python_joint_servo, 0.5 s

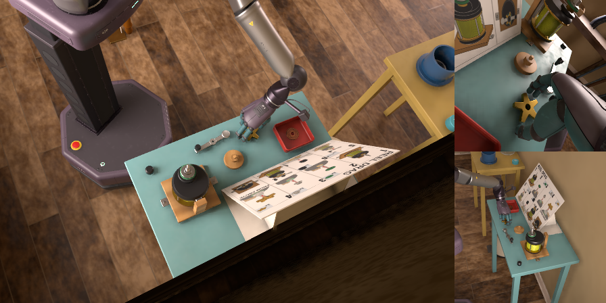R joints -42 96 -56 51 35 75 120, 596 97 816, 1 0 -100, -35 -94 0, 63, tips 15 8 125, 24 86 125, 6 86 126, -10 40 66, -22 39 60. Torso joints 819. Base. Camera 686 -430 1891, -10 36 -93, 83 55 12
arm.servo_j([-0.742, 1.672, -0.976, 0.890, 0.607, 1.303, 2.098])
arm.gripper.move(0.063)
arm.move_thumb(0.015, 0.008, 0.125)
arm.move_index(0.024, 0.086, 0.125)
arm.move_middle(0.006, 0.086, 0.126)
arm.move_ring(-0.010, 0.040, 0.066)
arm.move_little(-0.022, 0.039, 0.060)
torso.move(0.819)
base.move(0.000, 0.000, 0.000)

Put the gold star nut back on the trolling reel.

arm.servo_j([-0.744, 1.676, -0.982, 0.891, 0.615, 1.301, 2.096])
arm.gripper.move(0.034)
arm.move_thumb(0.015, 0.022, 0.125)
arm.move_index(0.024, 0.075, 0.125)
arm.move_middle(0.006, 0.074, 0.126)
arm.move_little(-0.021, 0.039, 0.060)
